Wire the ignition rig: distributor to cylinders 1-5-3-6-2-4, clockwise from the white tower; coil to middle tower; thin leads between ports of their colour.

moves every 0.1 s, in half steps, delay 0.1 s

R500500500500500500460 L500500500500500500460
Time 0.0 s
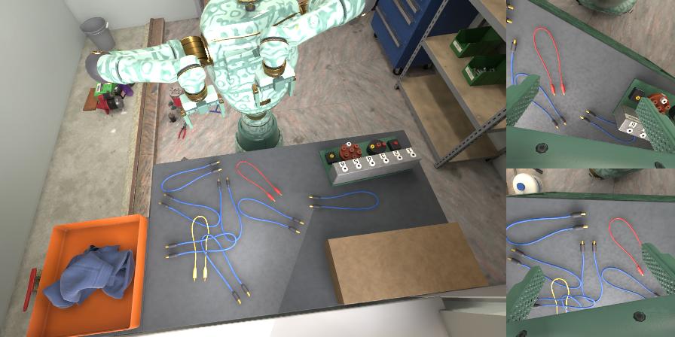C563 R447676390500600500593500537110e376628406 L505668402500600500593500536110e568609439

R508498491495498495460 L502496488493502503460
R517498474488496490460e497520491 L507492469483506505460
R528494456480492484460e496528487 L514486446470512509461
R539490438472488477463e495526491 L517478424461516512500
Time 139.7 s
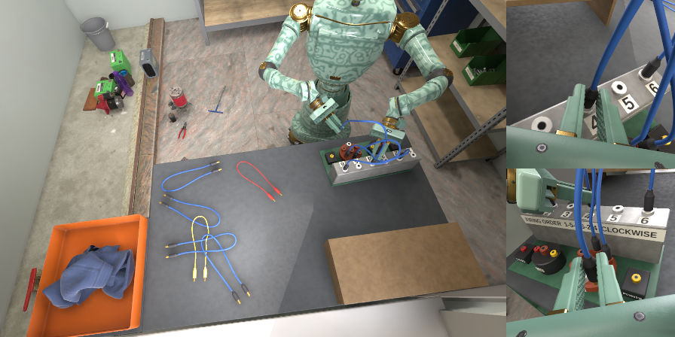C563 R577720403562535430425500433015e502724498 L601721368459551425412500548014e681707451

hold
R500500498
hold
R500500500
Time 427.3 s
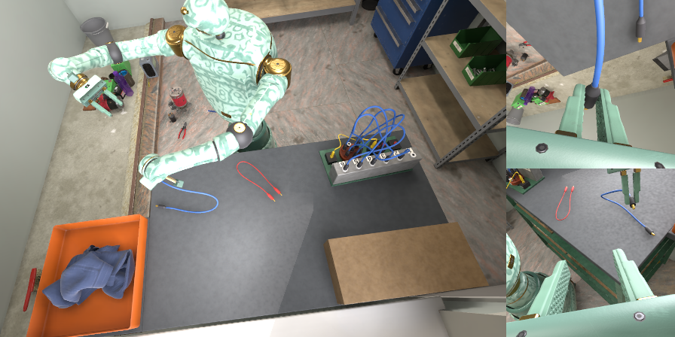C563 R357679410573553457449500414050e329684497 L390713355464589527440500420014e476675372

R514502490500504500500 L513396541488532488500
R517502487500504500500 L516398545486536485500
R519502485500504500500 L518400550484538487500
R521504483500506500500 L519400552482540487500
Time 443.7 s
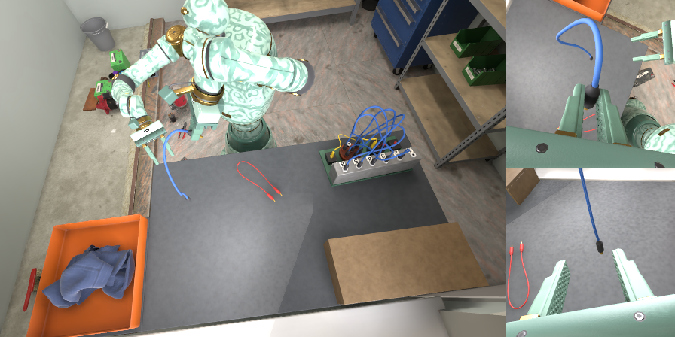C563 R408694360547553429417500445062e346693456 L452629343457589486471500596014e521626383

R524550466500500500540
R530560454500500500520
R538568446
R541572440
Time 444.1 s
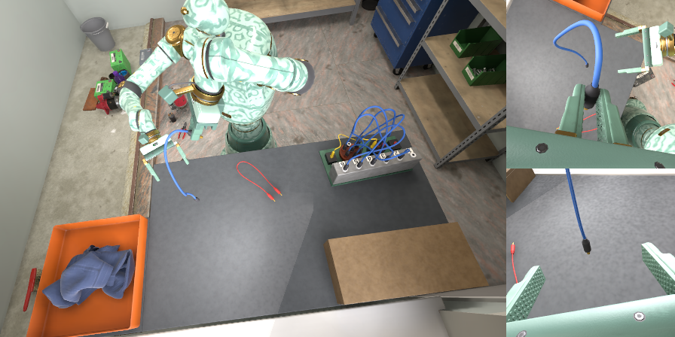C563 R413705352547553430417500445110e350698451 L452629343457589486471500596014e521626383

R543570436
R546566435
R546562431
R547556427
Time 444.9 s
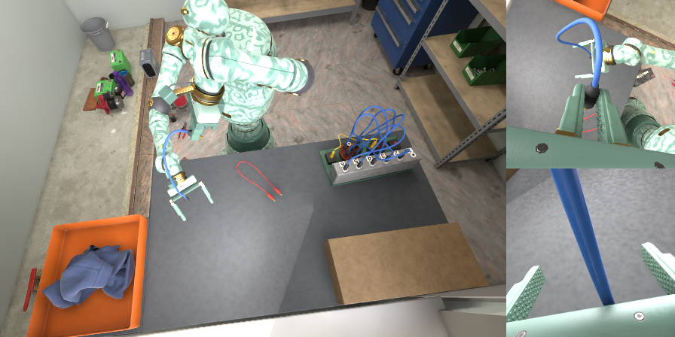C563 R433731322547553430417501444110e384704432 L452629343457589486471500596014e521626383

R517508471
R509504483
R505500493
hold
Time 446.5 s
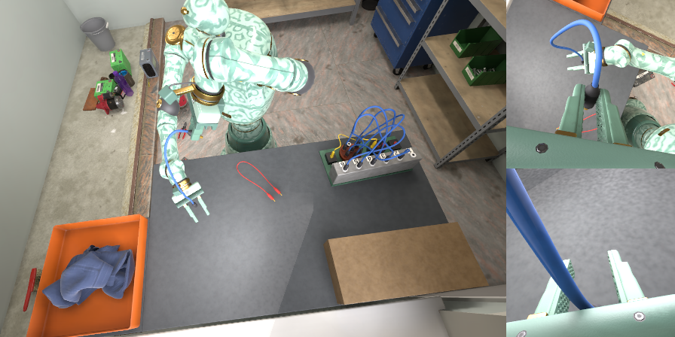C563 R436733318547553429417500445040e396700428 L452629343457589486471500596014e521626383

R497498508
R495498507
R497500508
R496500510
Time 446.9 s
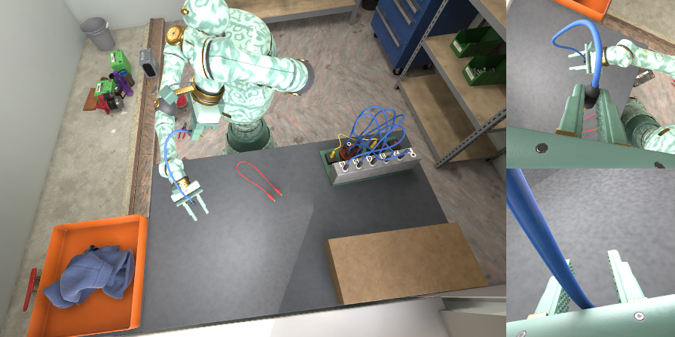C563 R435733319547553429417500445040e393702429 L452629343457589486471500596014e521626383

R494498509
R497498508
R497498508
R494498511
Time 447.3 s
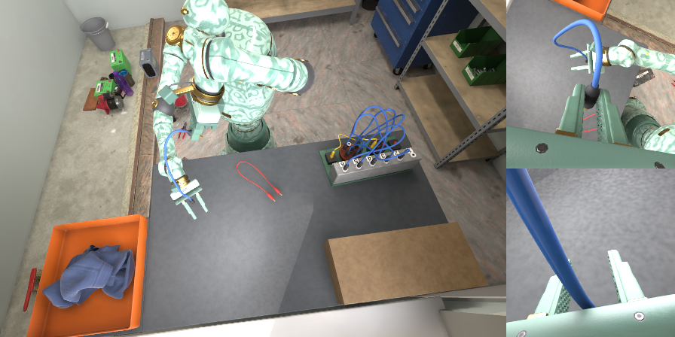C563 R434733321547553429417500445040e390703430 L452629343457589486471500596014e521626383

R491498517
R486500524
R483500528
R483498528
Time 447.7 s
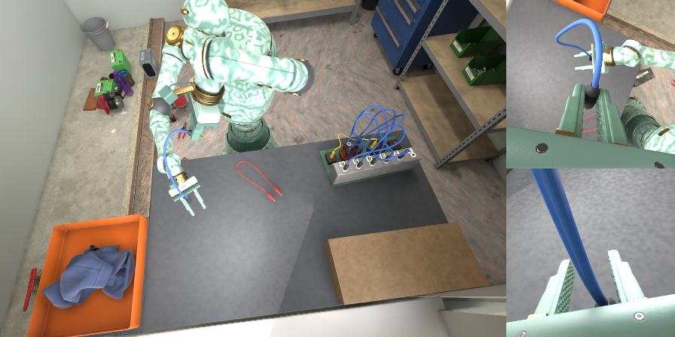C563 R431733326547553429416500445040e381706434 L452629343457589486471500596014e521626383

R483498528
R488500522
R493500515
hold
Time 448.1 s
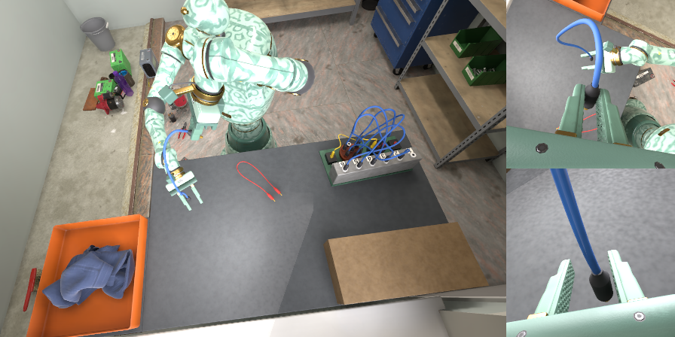C563 R428733330547553429416500445040e376708437 L452629343457589486471500596014e521626383

hold
hold
hold
hold
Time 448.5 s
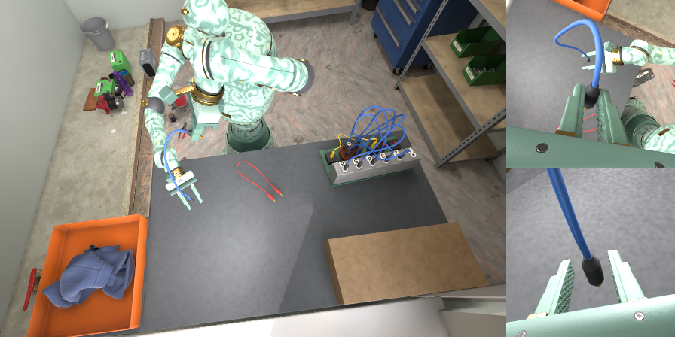C563 R428733330547553429417500445040e375708437 L452629343457589486471500596014e521626383

hold
hold
hold
hold
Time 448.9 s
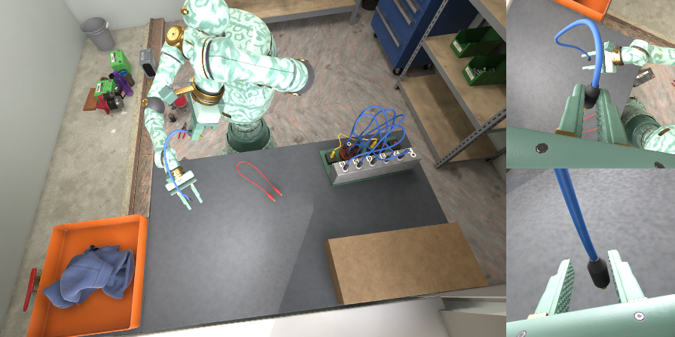C563 R428733330547553429417500445040e375708437 L452629343457589486471500596014e521626383

hold
hold
hold
hold
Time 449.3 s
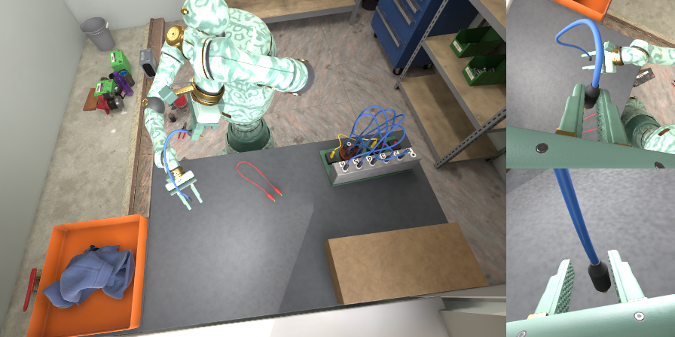C563 R428733330547553429417500445040e375708437 L452629343457589486471500596014e521626383

hold
hold
R495492507502500502500
R488484512503500505500
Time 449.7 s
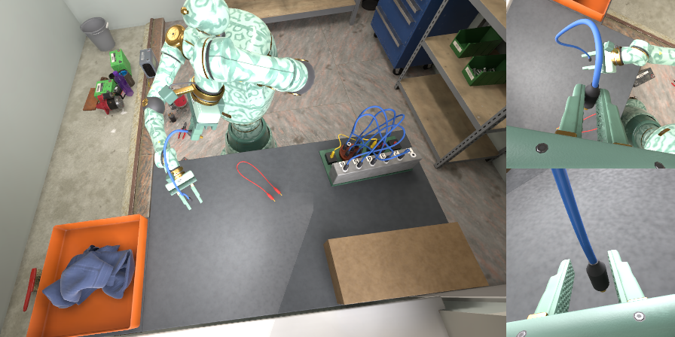C563 R428733330547553430417500445040e375708437 L452629343457589486471500596014e521626383

R483476517507500505500
R480472519509500506500
R482478513509500506500
R489486506509500506500
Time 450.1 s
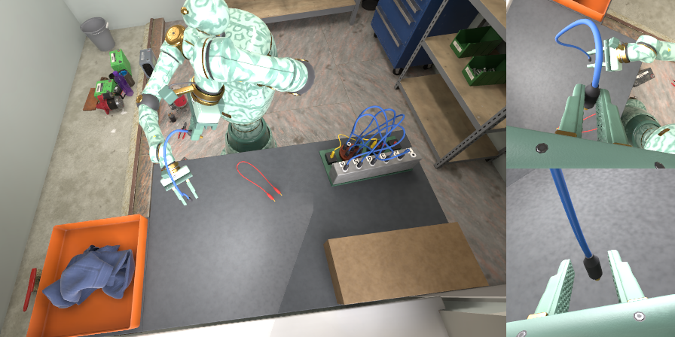C563 R424728334544559432417499445040e371704438 L452629343457589486471500596014e521626383

hold
R502500498
hold
hold
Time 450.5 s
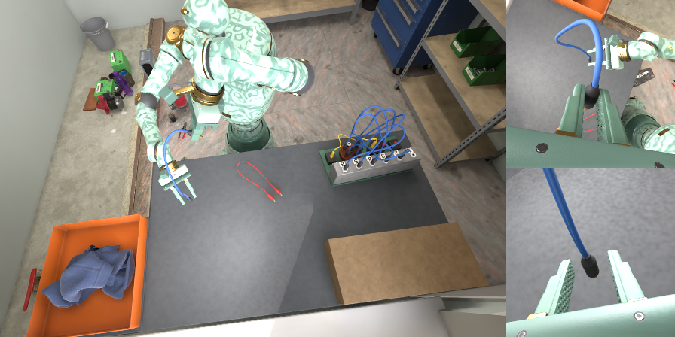C563 R423727334543562434417500445040e370701437 L452629343457589486471500596014e521626383

hold
R500498500500500500460
hold
hold
hold
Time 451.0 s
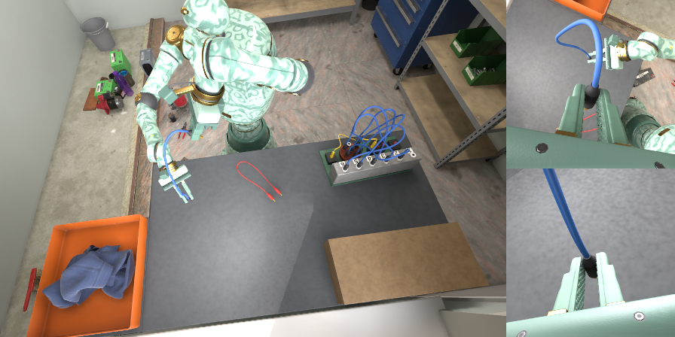C563 R423727334543562434417500445015e371701437 L452629343457589486471500596014e521626383

R500486502 L500506502
R498464502 L500522502
R489438506500502500500 L495540503499500506500
R476416510498504500500 L491556503498500514500
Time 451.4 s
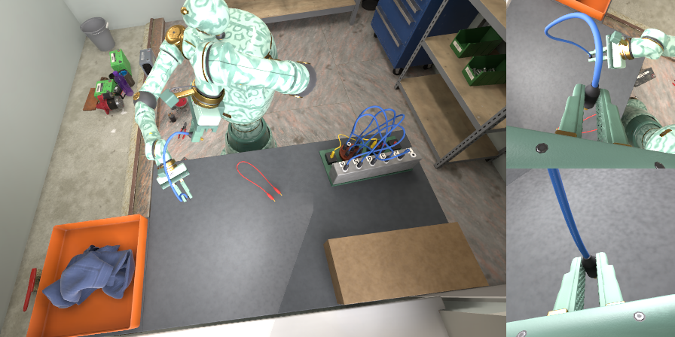C563 R422722334543562434416500445015e370699436 L451633343456589486471501596014e523628382

R458404517498508498500 L485564504495498519500
R447396525496510497500 L479566504494498523500
R436398531494512497500 L473566505491496527500
R428406538494514497500 L469562503491496529500
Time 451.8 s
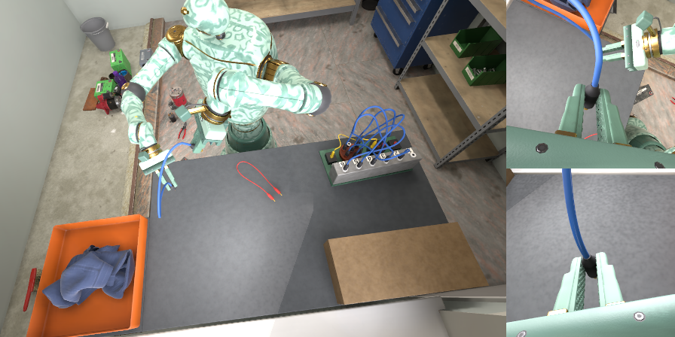C563 R412701338539560430413499451015e361689439 L448648343444581481469500595014e534641376

R421412545494516497500 L464556500491496529500
R416422552496516497500e444476553 L458550495491496527500
R412432560496516497500 L455542492492496525500
R411440566496518497500 L449538489492496523500
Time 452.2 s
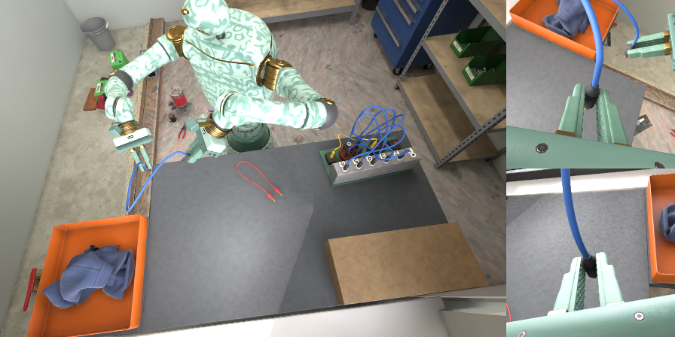C563 R395683349532556424408500462015e349682449 L439660343429566474466500594014e541654373

R412448574496518499500 L442532484492496521500
R413458580496518499500 L433526478493496519500
R416466587498520500500 L423522475493494517500
R419474594498520498500 L414516469494494513500
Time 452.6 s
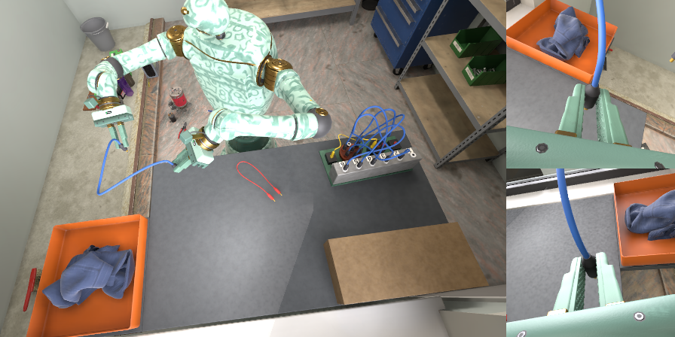C563 R376672365521553418403499475015e337678466 L425667339421553469463499593014e537661370

R429482591498518498500 L412510469494494509500
R446490580500516500500 L419506474495494505500
R461496562500512500500 L435502479497496504500
R476498543500508500500 L452500484498496502500
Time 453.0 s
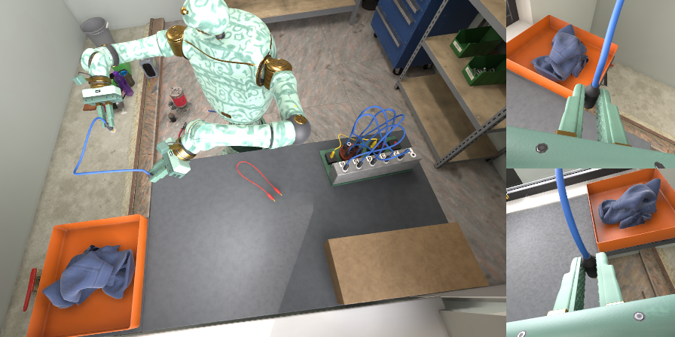C563 R362669384510552415401500488015e330678485 L407669333419547465460499592014e522663365

R488500524 L471498489
R494500511502502500500 L489498496
hold
hold
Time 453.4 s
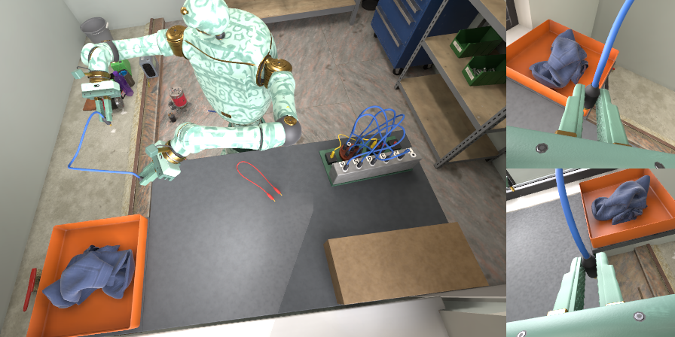C563 R359669388507553415400500491015e329678492 L401669331419546463458500591014e514663365

R502500500
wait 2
L502498500 B499502501
B496505504
B493509506
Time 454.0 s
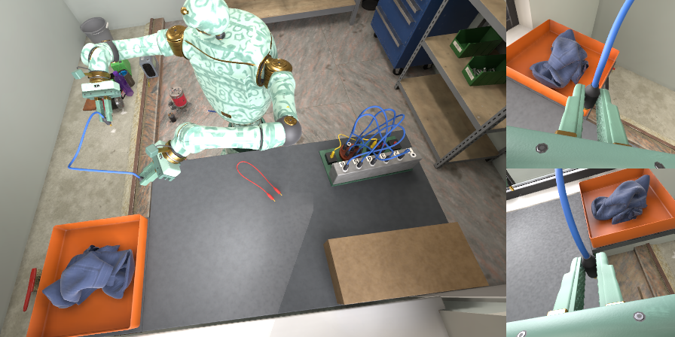C563 R359669388507553415400500491015e329678492 L401669331419546463458500591014e515663365

B491512509
B488515511
B486519513
B483522515
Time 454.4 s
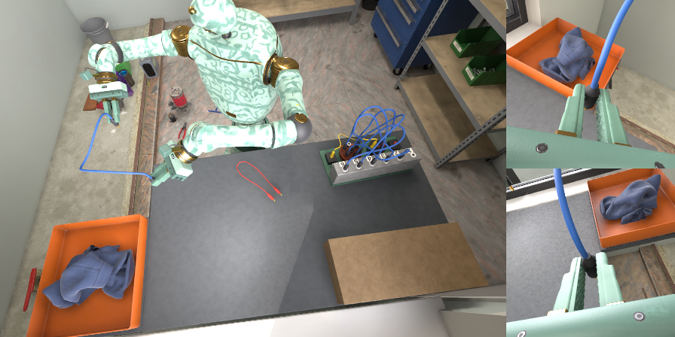C563 R368669386510553416401500489015e336678489 L412669330420546461456500590014e524663367

B481525518
B478528520
B476530522
B474532524
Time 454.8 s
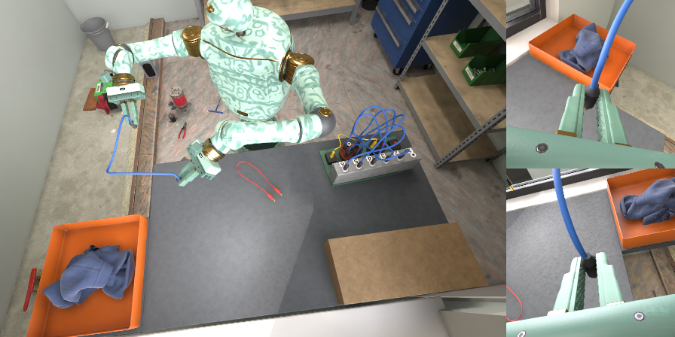C563 R387669383514553416401500483015e349678484 L434669329423546457451500587014e544663372

B473535525
B471538526
B469539528
B468540530
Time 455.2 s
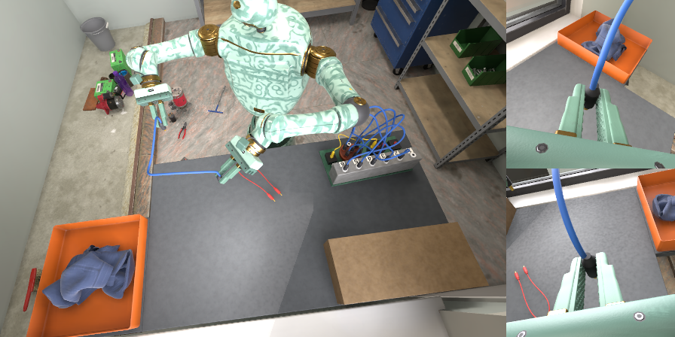C563 R415669380521553418403500476015e369678477 L466669330426546451445500583014e572663381

R499498504498500500500 B467542530
R500498502 B466543531
B465544532
B465544532
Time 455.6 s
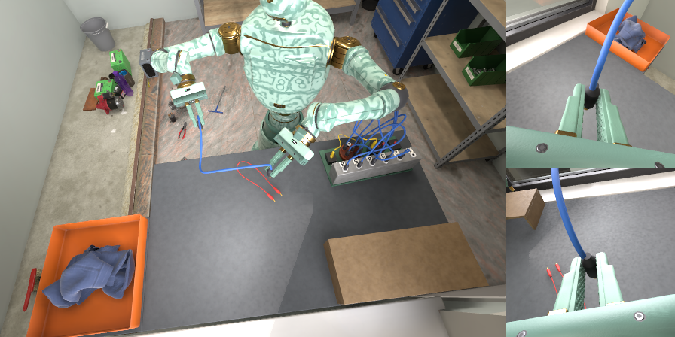C563 R448669379528552420406500467015e394678472 L504669334431546444437500578014e605663395

B464544532
B464544532
B465544532
B466544531
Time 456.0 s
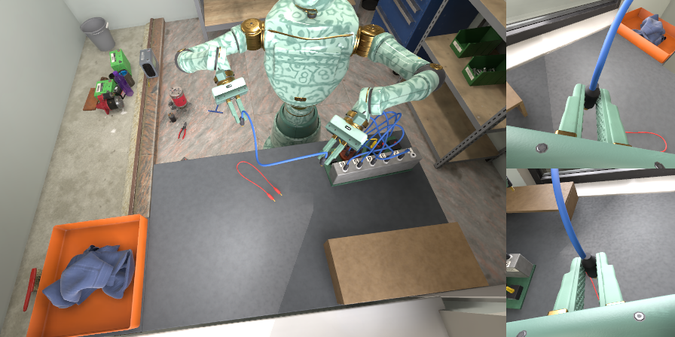C563 R484669382536552423409500458015e420678469 L544669343437546438430500571014e638663414

B466543531
B467542530
B468540529
B469539528
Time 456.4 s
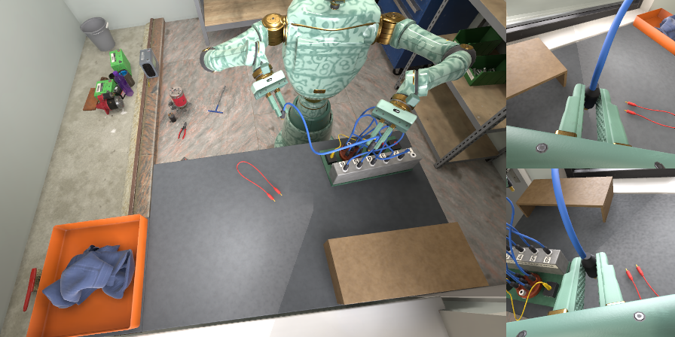C563 R518669388543552427414500449015e446678469 L581669355443546432423500564014e669663434

B471537527
B473535525
B474533523
B476530522
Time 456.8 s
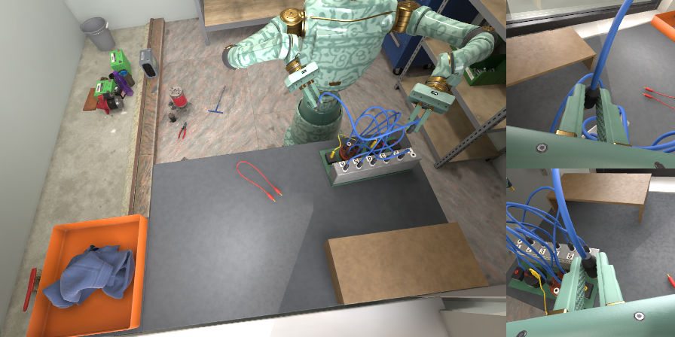C563 R547669396549552431418500442015e469678470 L613669368449546427418500557014e693663454

B478528520
B481525518
B483522516
B486518513
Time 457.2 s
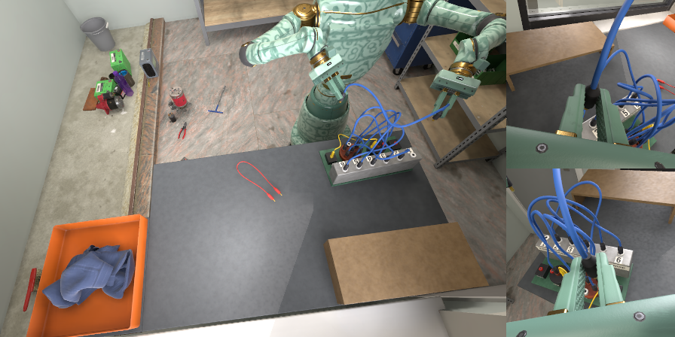C563 R568669404553552434422500437015e486678473 L636669380454546424415500552014e710663471

B489515510
B491512508
B493509506
B496505504
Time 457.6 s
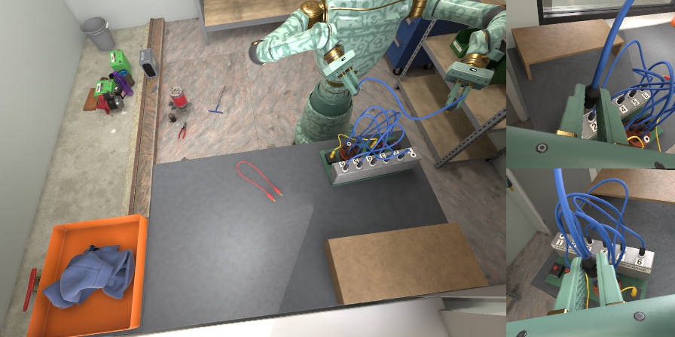C563 R580669408556552436424500435015e495678475 L648669387456546423413500549014e720663480

hold
hold
hold
hold
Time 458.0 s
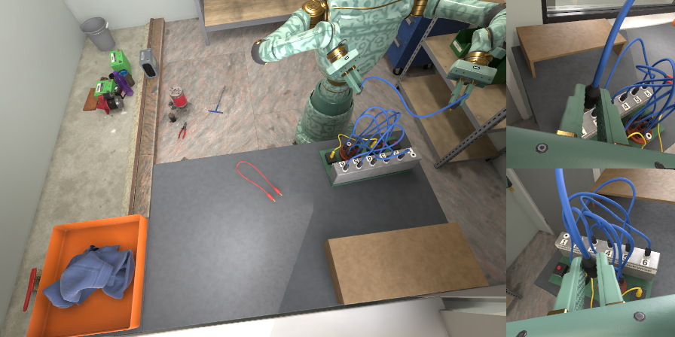C563 R582669409556552436425500434015e496678475 L650669388457546423413500549014e721663482

hold
hold
hold
hold
R500520502 L498518498
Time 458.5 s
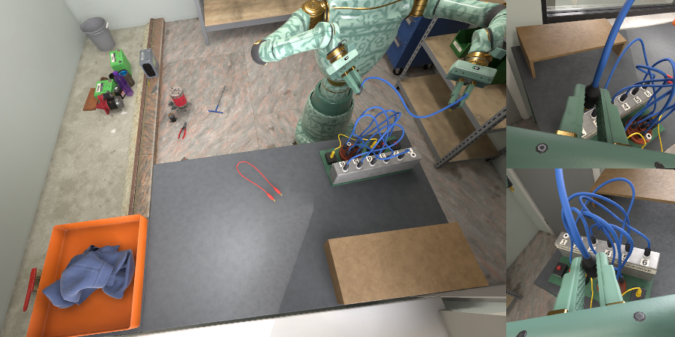C563 R582669409556552436425500434015e496678475 L650669388457546423413500549014e721663482

R500544502 L495540493
R500568500500500500500 L490562486
R500584500502500502500 L487576482
R502598500 L486590477
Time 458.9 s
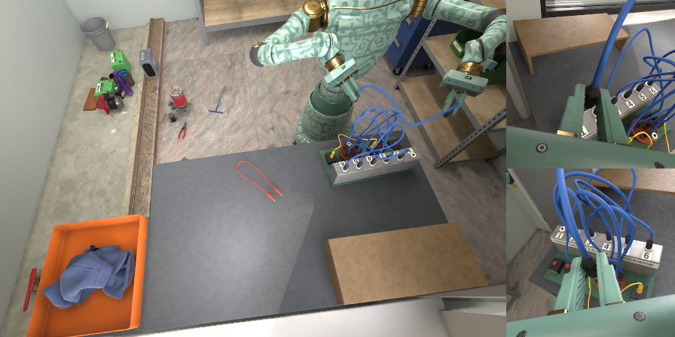C563 R582680409556553436425500434015e495682477 L648679385457546423413500549014e721667481

R502604502502498502500 L484596475500498500500
R500608502504498503500 L482598475
R500606502 L484596475500500498500
R500590502 L487582480e478538488
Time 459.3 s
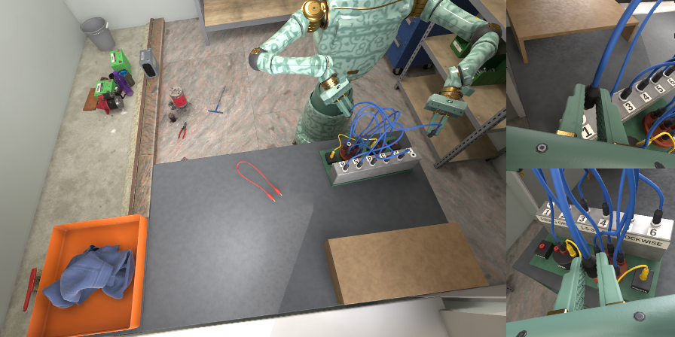C563 R582704409555555438425500434015e493691481 L645701379457547422412500548014e717678477

R500574502502500500500 L490566486e481530491
R500554502 L495548493500498500500
R502534502 L497532495
R500516502 L500516498
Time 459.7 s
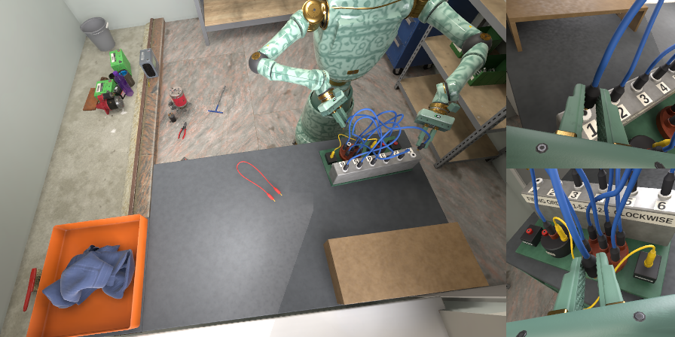C563 R582719408555556438425501434015e492698484 L643714376458547422412500548014e713686475

R500504500
hold
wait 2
L498502502
L498508500502500500500
